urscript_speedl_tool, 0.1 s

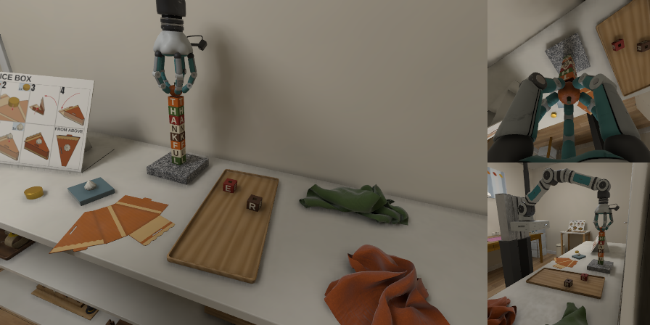R -191 152 759, 0 100 0, -18 0 -98, 34, tips 0 -24 146, 23 -7 147, 15 21 146, -15 21 147, -24 -8 146. Base. Camera 431, 3 45 89, 100 -7 0

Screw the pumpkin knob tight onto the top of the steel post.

speedl(in_tool([0.000, 0.000, 0.000, 0.00, 0.00, -0.87]), a=5)
rq_move(200)
set_thumb([0.000, 0.000, 0.000])
set_index([0.000, 0.000, 0.000])
set_middle([0.000, 0.000, 0.000])
set_ring([0.000, 0.000, 0.000])
set_little([0.000, 0.000, 0.000])
set_base([0.000, 0.000, 0.00])
